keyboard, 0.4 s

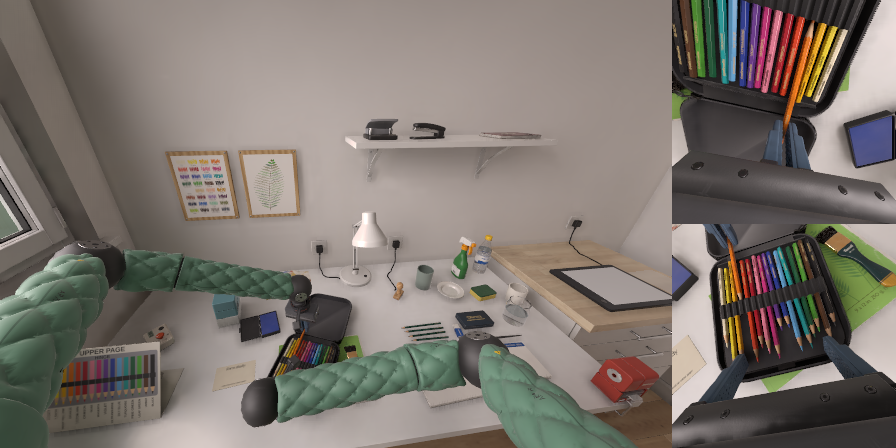R -124 740 409, 16 83 54, 96 1 -30, 105. L -115 734 632, 3 99 10, -97 1 26, 7. Base. Camera 791, 0 43 90, 100 0 0

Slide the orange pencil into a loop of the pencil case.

R> x1 L> a6 f1 s20 x7
